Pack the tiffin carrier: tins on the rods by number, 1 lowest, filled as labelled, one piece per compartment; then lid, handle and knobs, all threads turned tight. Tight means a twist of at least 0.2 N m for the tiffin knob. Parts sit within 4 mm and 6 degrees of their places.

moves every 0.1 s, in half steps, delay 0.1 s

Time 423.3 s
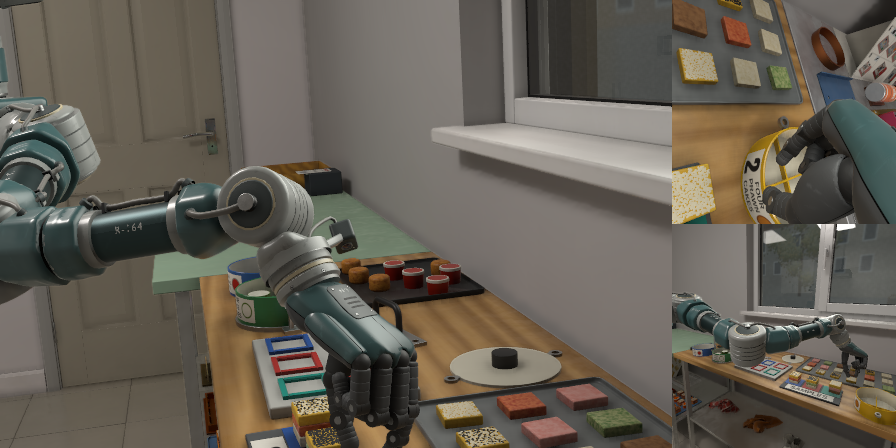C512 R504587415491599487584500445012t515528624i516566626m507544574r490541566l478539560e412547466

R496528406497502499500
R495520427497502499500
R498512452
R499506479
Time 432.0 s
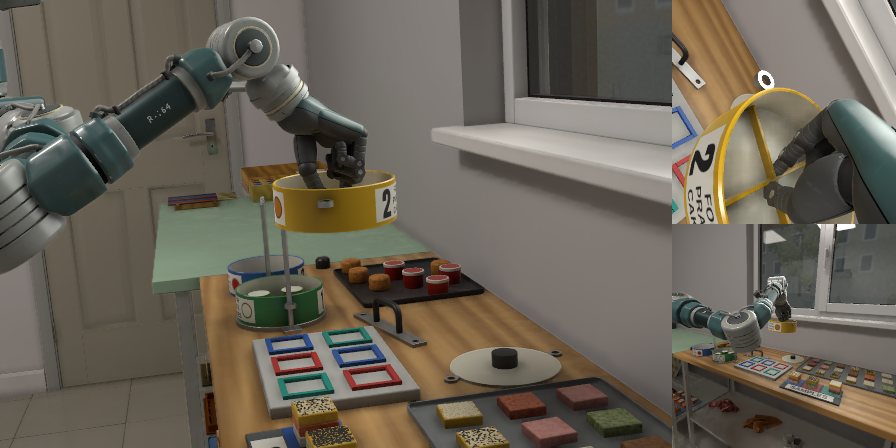C512 R498549516511599487582499557002t516533624i517553625m507545563r490543556l478542551e410540475

B527558500
B528561500
B528561501
B527560501
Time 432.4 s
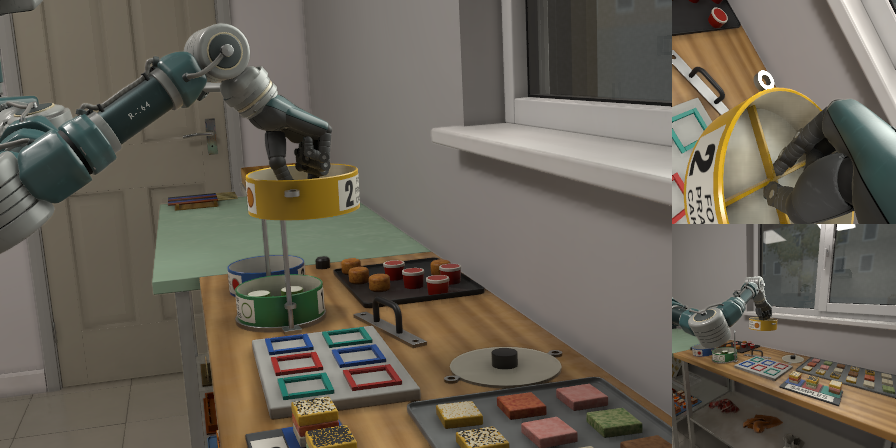C512 R487549541511599487582499558002t516533624i517553625m507545563r490543556l478542551e399540499

B526557501
B524552500
B520545500
B516536500
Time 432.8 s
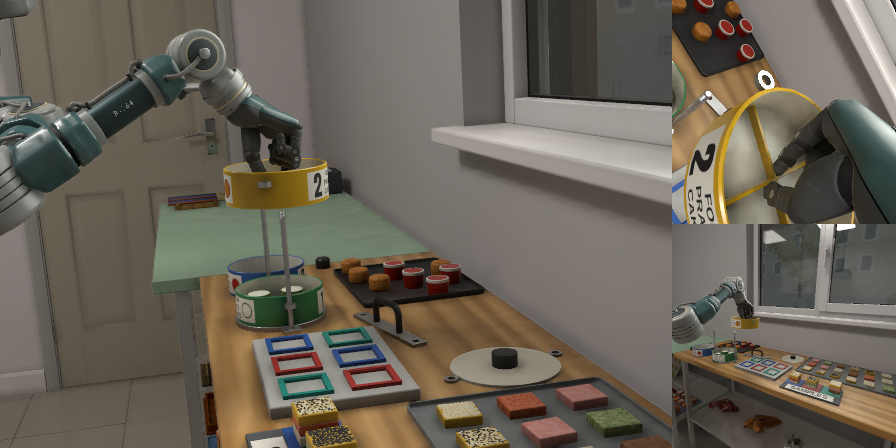C512 R476549565511599487582499558002t516533624i517553625m507545563r490543556l478542551e388540524

B512526500
B507515500
hold
hold
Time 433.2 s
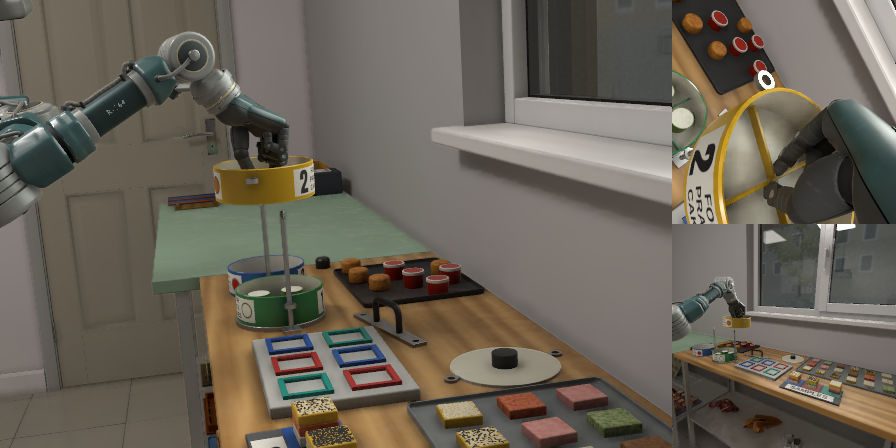C512 R472549575511599487582499558002t516533624i517553625m507545563r490543556l478542551e383540536

hold
hold
hold
hold
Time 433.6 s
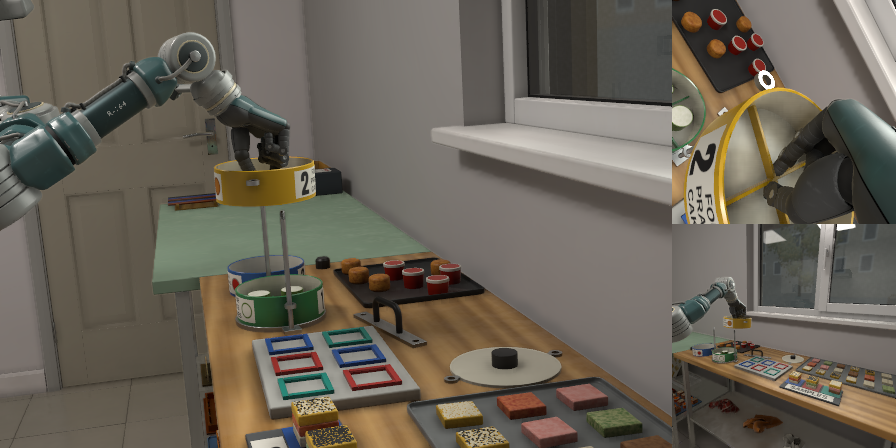C512 R472549573511599487582499558002t516533624i517553625m507545563r490543556l478542551e383540536

hold
hold
R499494520500494500500
R496490544500488500500
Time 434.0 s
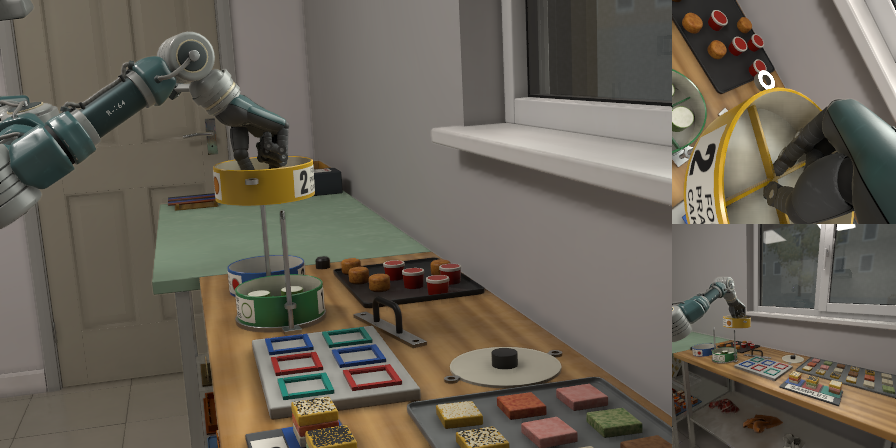C512 R472549574511599487582499558002t516533624i517553625m507545563r490543556l478542551e383540536

R496484573497478499500
R496482597497472499500
R497480610499468498500
R495486612500468500500e563492516
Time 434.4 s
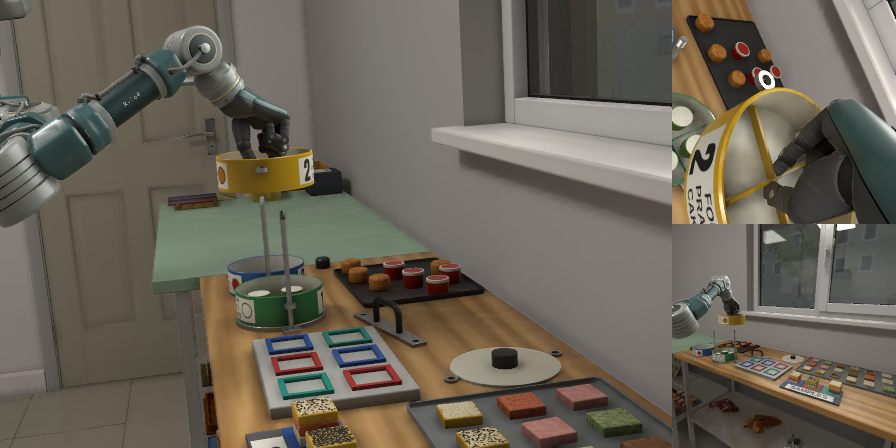C512 R472546590514598488571499571002t516533624i517553625m507545563r490543556l478542551e389538537

R495508599500470500500e552498515
R495532580500474500500e531500510
R496544548500484500500e507502502
R497538520e492506496
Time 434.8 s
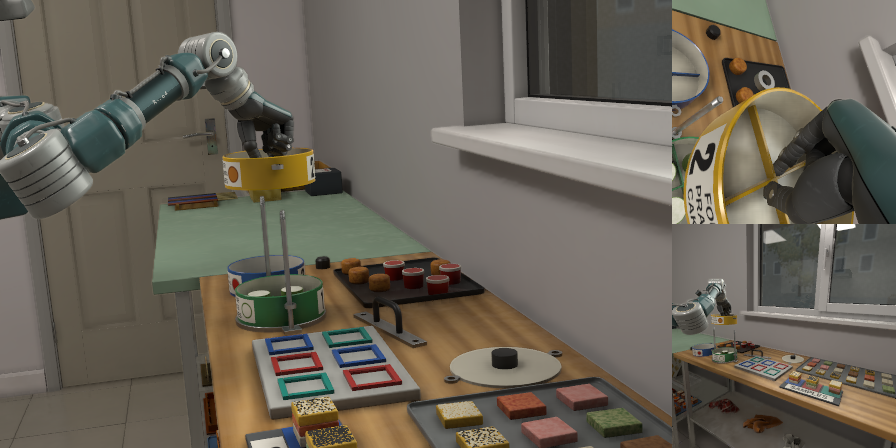C512 R471550609516598490555499584002t516533624i517553625m507545563r490543556l478542551e400536540

R497522503
hold
hold
hold
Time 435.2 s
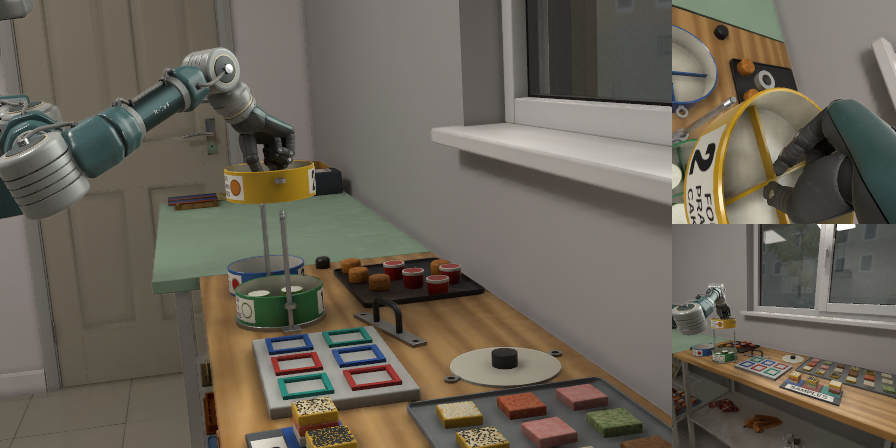C512 R471554610516598491554499584002t516533624i517553625m507545563r490543556l478542551e399537540

hold
hold
R498496501
hold
hold
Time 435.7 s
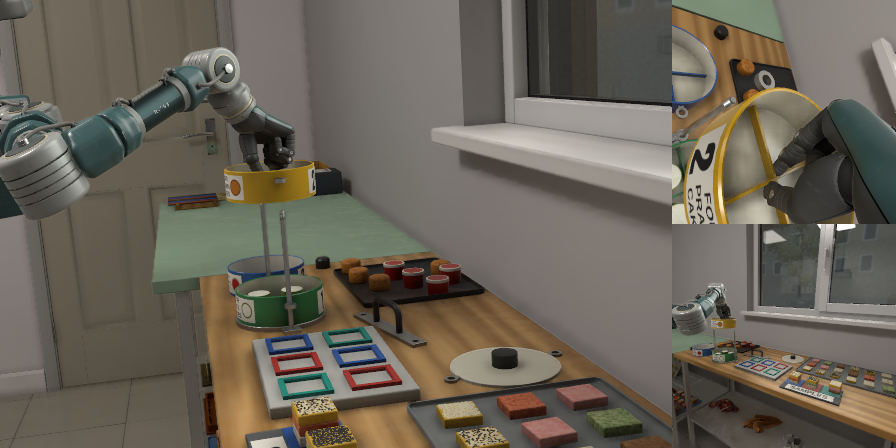C512 R471554610516598491554499584002t516533624i517553625m507545563r490543556l478542551e399537540

R496514501499498498500
R494532502
R494540502499498498500
R497534503
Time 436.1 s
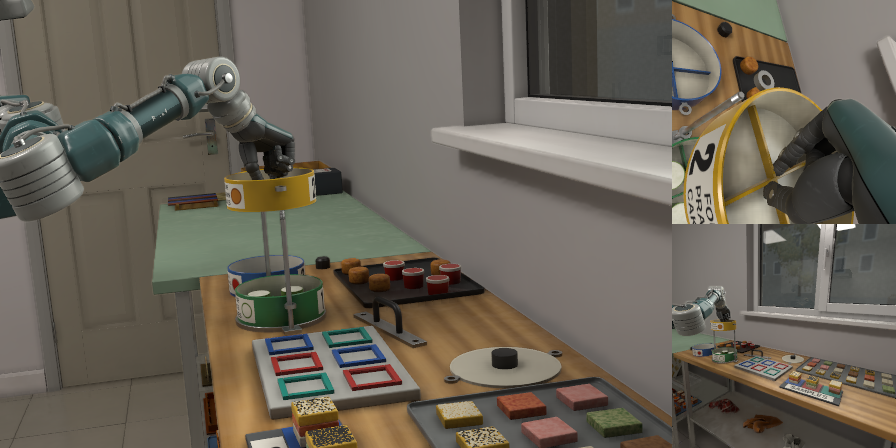C512 R471559610517598491554499584002t516533624i517553625m507545563r490543556l478542551e397537539

R499520503t500509497i501493498
hold
hold
hold
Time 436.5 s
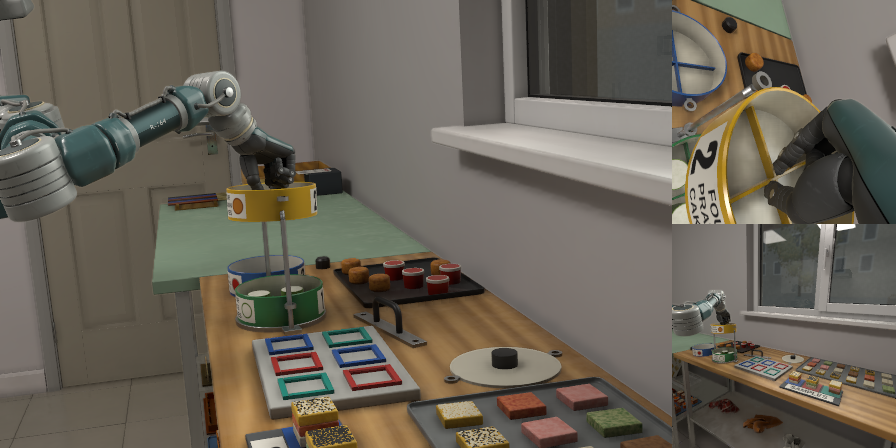C512 R471563610518598491553498585001t515534624i517554626m507545563r490543556l478542551e395537538

R496498501504500499500
R496502499508500497500
R496508499508502497500e484516497
R496510501e491516499
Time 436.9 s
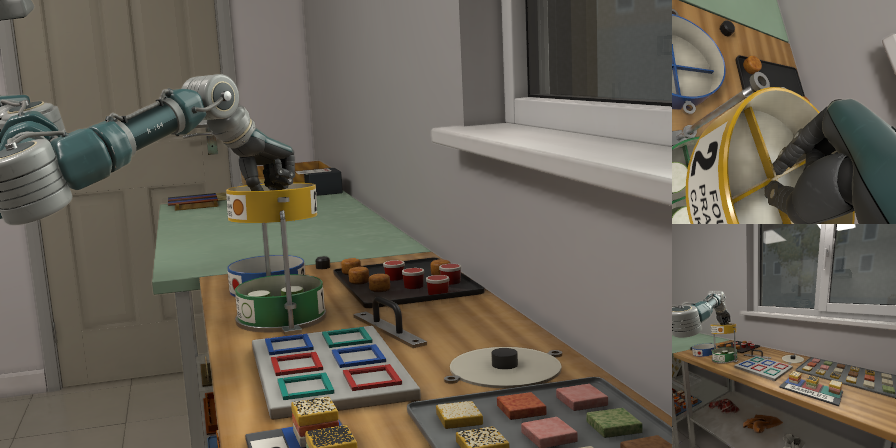C512 R471564610519598494553495584001t515534624i517554626m507545563r490543556l478542551e394538538

R499512503502500499500e493510498
R499510503
R498510501t501507498
R498508501
